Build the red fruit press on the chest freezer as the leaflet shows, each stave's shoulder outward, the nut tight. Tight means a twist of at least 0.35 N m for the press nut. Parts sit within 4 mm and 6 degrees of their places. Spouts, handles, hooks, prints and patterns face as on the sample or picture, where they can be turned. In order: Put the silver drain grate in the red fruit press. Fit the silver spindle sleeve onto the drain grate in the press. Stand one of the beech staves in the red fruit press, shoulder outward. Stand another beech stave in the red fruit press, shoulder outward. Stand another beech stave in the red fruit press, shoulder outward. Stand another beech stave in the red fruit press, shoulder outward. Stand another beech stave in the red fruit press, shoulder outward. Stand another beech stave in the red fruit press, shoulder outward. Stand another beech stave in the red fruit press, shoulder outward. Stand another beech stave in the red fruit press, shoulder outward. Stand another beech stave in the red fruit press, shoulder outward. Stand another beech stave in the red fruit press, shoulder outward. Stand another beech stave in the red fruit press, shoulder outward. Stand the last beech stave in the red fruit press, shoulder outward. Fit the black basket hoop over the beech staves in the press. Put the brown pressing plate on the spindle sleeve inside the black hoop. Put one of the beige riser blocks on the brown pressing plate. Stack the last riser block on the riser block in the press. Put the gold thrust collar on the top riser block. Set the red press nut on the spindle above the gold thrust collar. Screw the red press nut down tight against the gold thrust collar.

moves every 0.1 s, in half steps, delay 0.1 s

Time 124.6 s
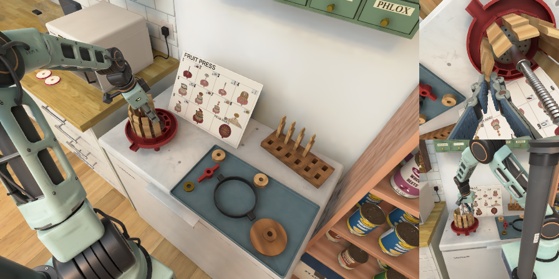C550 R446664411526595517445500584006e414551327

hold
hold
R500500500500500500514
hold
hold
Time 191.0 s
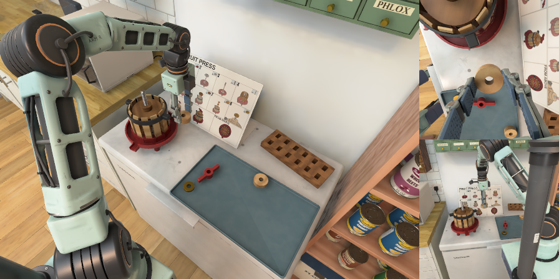C550 R472653410500600499552501586051e433553338

R409430536500496500500
R408432538500496502500
R410436539500496502500e476518509
R421454535
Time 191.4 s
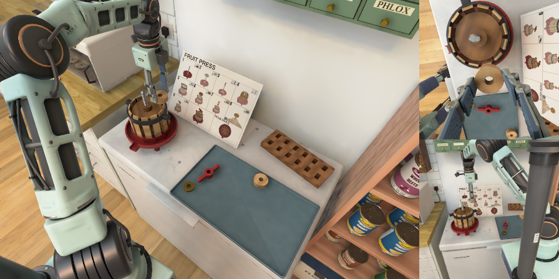C550 R452637419500600499549501587051e427553336

R435476527500498500500
R459498518
R480514508
R493512503502498502500
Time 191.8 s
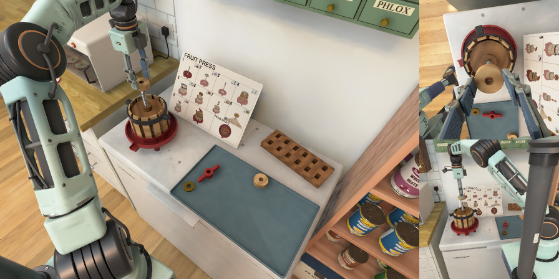C550 R438631425500600499548501588051e423557339

hold
R502500500
hold
hold
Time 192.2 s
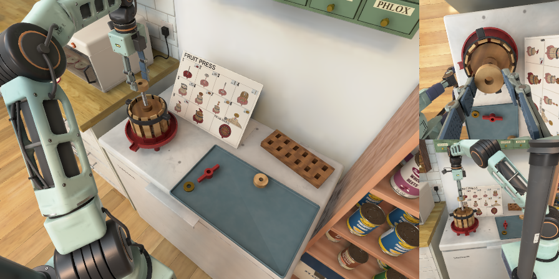C550 R437632425499600499547501588051e423557339

hold
R502510500
R502520502
R502522502
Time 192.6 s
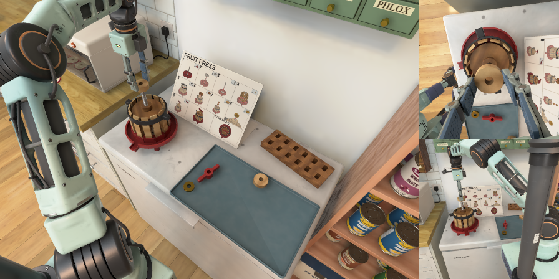C550 R437633425499600499547501588051e423558340

R502522502
R500532500
R500546500
R500558500
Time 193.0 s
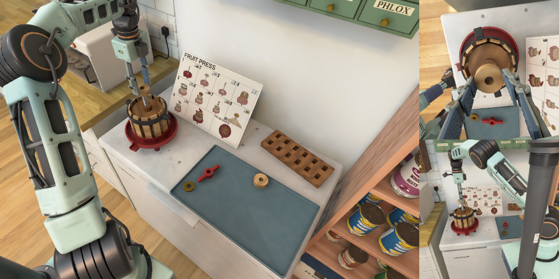C550 R437639426499600499547501588051e422559341

R502562500
R500550500500500498500
R500530500
R498512502500500500490
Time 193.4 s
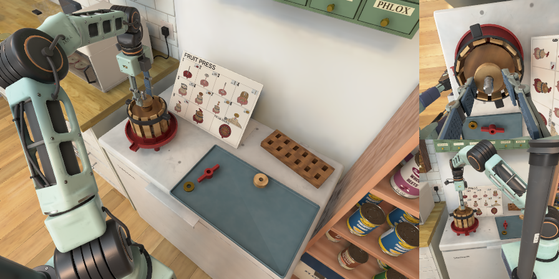C550 R437651426500600499547501588048e421561342

R500504502500500500490
R500500502500500500490
hold
hold
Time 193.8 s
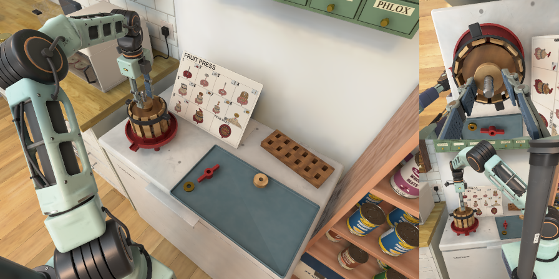C550 R437653426500600499547501588048e421562343

hold
R500500502500500500518
hold
hold
hold
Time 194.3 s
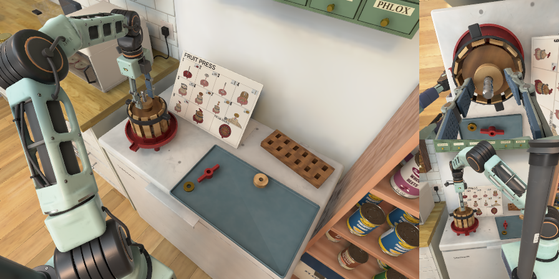C550 R437653426500600499547501588066e421562343

R500494498
R502486498
R516486491
R539494479500496500500
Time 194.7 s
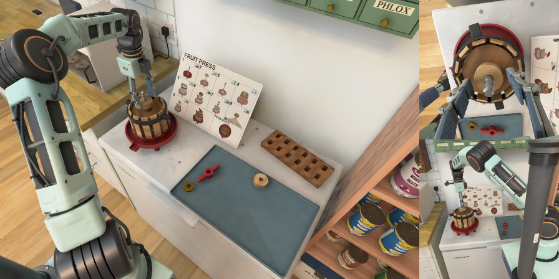C550 R437651426500600499547501588066e421561343

R566506467500488502500e519478486
R587518455500480502500
R600530449500470500500
R603534448500462500500
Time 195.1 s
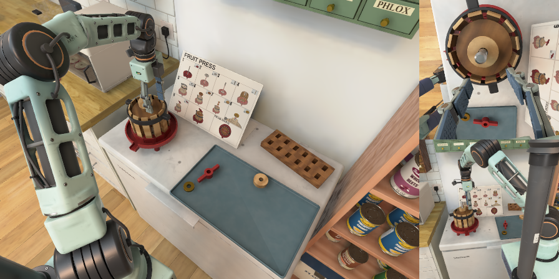C550 R453653417499600499536501593066e428555339

R603536446500460500500
R605536446500460498500
R603534446500460498500
R605536444498458500500
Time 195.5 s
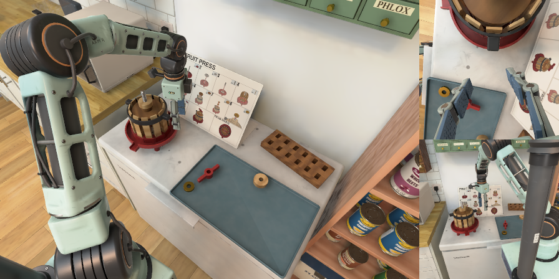C550 R473660406499600500511500599066e437552337

R605536446498458500500
R603536448500458500500
R605536444500458498500e558504506
R605536444500458498500e560508506
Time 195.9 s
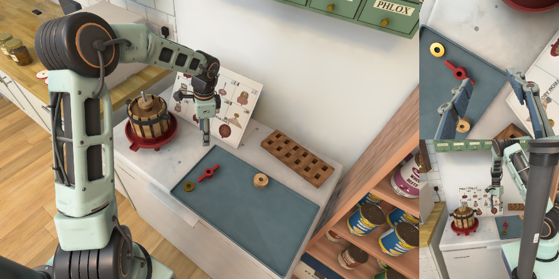C550 R496668394499600499479500598066e450551337

R605536446500458500500e568512506
R607536446500458500500
R607538446500458498500
R605538444500460498500
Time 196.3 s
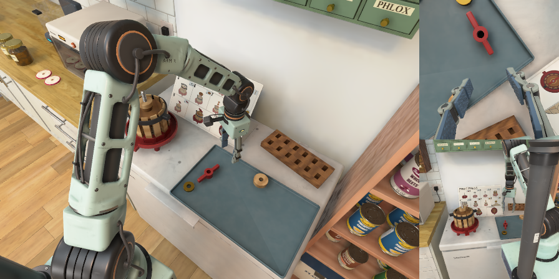C550 R519676382499600500450500586066e465553338

R598538449500462500500
R587538455500464500500
R564534466500472498500
R537524481500482498500
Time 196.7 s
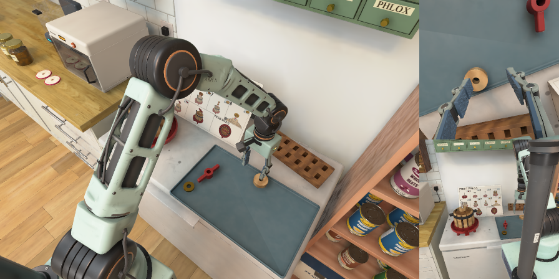C550 R540685370498600499427499568066e483559337

R518516491500490498500
hold
hold
hold
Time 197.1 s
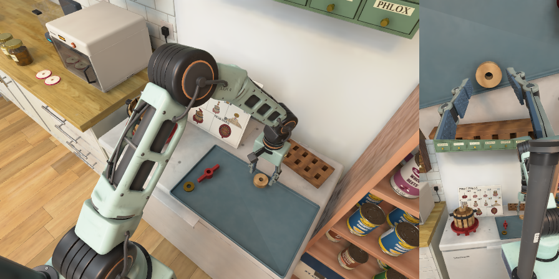C550 R545689368499600500421499561066e487561336

R500500498
R500504498
R500512500
R500522502
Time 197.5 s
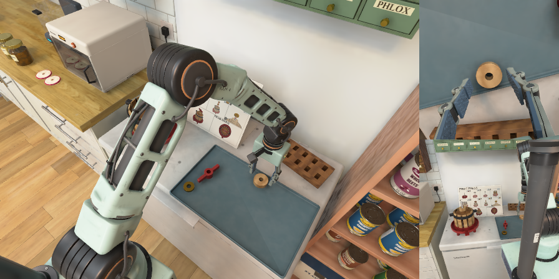C550 R545689367499600500421499561066e487561336

R500530500
R500530500
R500524500
R500516500
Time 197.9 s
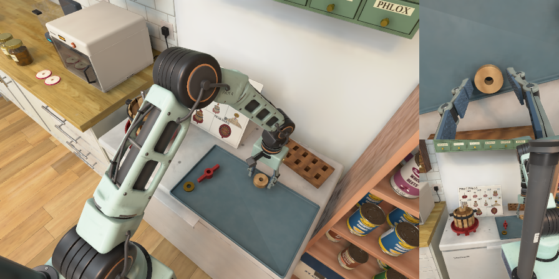C550 R545695367499600500421499561066e489564338

R500506500
hold
R500500500500500500460
R500500500500500500460
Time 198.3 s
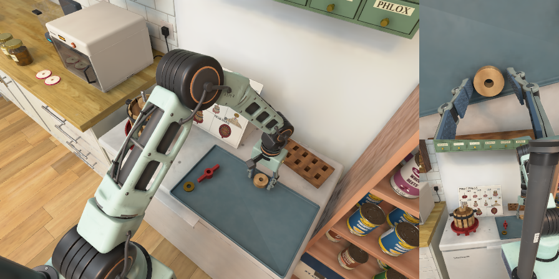C550 R545697367499600500421499561066e490565338

R500500500500500500460
R500500500500500500460
R500500500500500500490
R500500500500500500490
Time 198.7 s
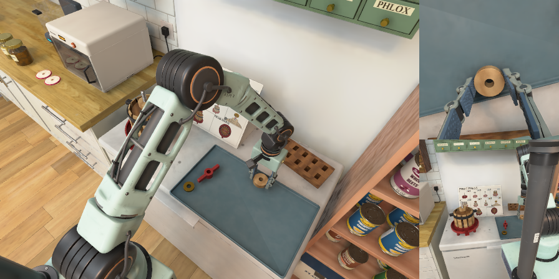C550 R545697367499600500421499561052e490565338

R500500500500500500490
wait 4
R500488500
R498474502
R484464509
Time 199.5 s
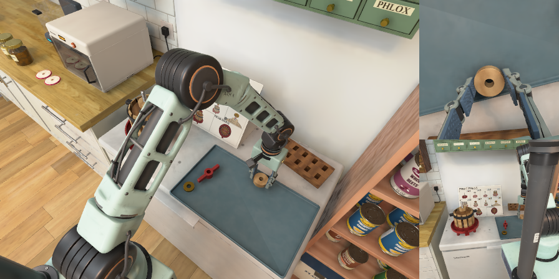C550 R545695367499600500421499561052e490565338

R466458517500496500500
R439450530500490500500e445466497
R418444540500486502500
R408444549498480500500
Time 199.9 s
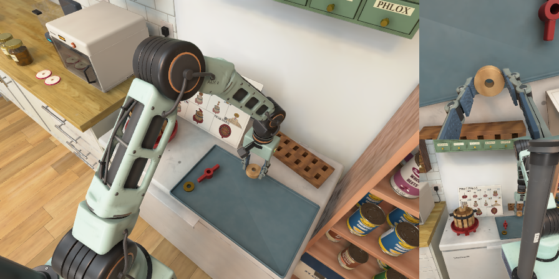C550 R535685373499600500418499558052e482559337

R404446550498476500500
R402446549500474502500
R404448550500474502500
R404448550500472502500
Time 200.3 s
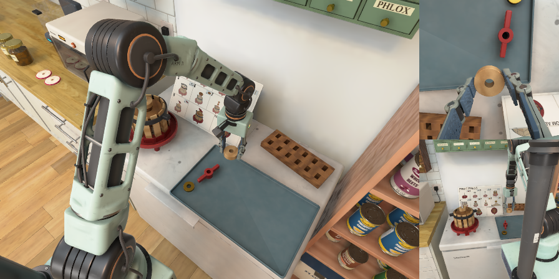C550 R514673384499600500409500542052e468551334

R402446551500472502500
R402446551500474502500
R404448550500474500500
R404448550500474500500
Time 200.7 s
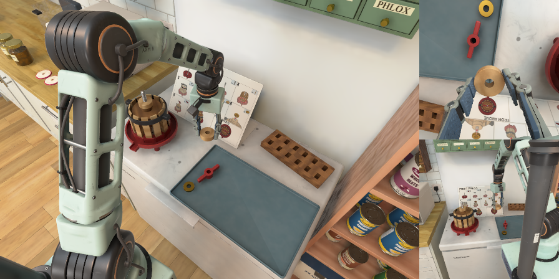C550 R493661395499600499403500522052e458546330

R402446551500474502500
R406448550500474502500
R404448552502472502500e466504505
R402448549502472502500
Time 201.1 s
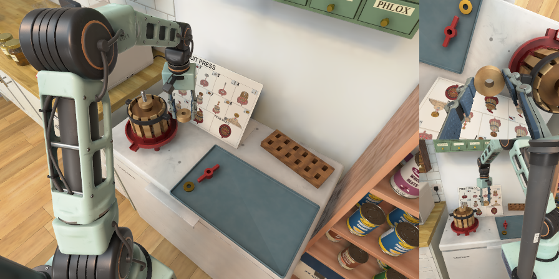C550 R472649406499600499400499502052e451545329

R402448549500474500500
R404448552500474500500
R404452552500474500500
R413464543500478502500
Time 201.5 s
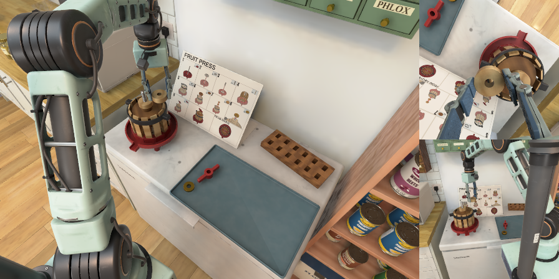C550 R451638418500600499402499481052e444547333

R427476538502482502500
R454494525502486502500
R475506513502492500500
R491510504500496500500
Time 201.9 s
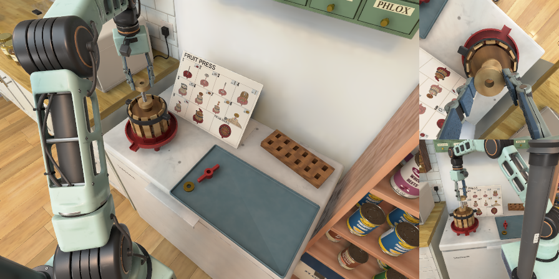C550 R438634425499600499405499469052e440552338

hold
R500500500
hold
R500500500
R500510500
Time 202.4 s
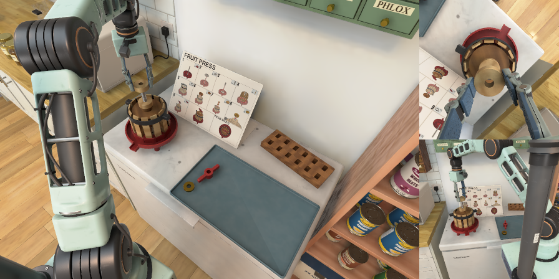C550 R437635425499600499405499468052e440553339

R500520500
R500524502
R500526502502500500500
R500540500
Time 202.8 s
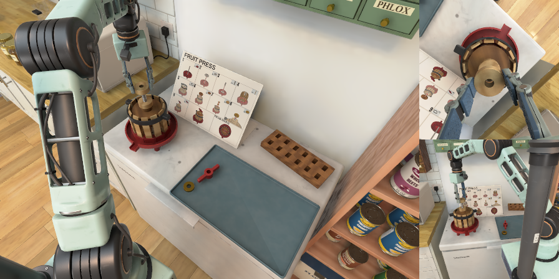C550 R437638425499600499405499468052e440553340

R500552500
R500548500
R500534500
R500516500
